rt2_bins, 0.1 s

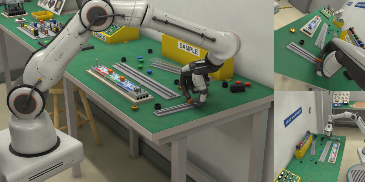R 554 -280 15, 1 4 -100, 31 95 4, 9, tips 24 45 154, 25 89 157, 9 61 105, -14 57 94, -31 55 84. Base. Camera -604 -1176 688, 64 66 -39, 71 -71 -3

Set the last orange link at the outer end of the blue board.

0 128 128 128 128 128 128 248 128 130 128 128 126 128 128 128 128 128 128 128 128 128 128 128 128 128
